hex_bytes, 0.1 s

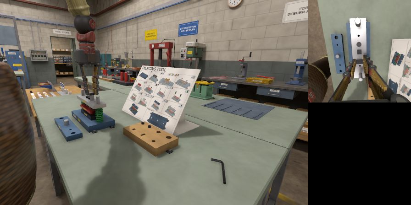R -287 141 704, 1 100 1, 76 -1 65, 23. Base. Camera 1178, 1 26 96, 100 -2 0

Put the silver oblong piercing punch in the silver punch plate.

80380884D800800800E7E800800800
